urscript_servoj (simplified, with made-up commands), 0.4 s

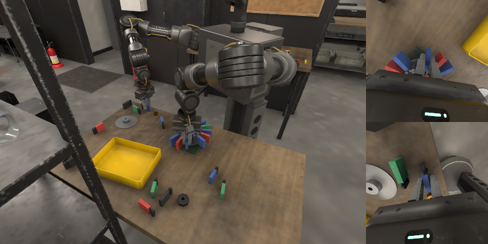R joints 106 40 -124 127 -64 -4 63, 417 -280 27, 0 0 -100, -94 -33 0, 18. L joints 111 19 -117 124 -63 5 62, 424 147 80, 0 0 -100, 77 -64 0, 11. Torso joints 716. Base. Camera 768 651 641, -43 -67 -60, -83 55 -1
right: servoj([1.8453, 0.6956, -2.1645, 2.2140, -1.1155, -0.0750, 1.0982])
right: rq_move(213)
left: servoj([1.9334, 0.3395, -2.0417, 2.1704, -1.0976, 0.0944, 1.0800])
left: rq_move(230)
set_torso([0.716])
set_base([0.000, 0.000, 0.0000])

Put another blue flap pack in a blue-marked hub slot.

right: servoj([1.8440, 0.6950, -2.1645, 2.2131, -1.1151, -0.0768, 1.0980])
right: rq_move(255)
left: servoj([1.9023, 0.3346, -2.0537, 2.1597, -1.0931, 0.0628, 1.0710])
left: rq_move(195)
set_base([0.000, 0.000, -0.0004])
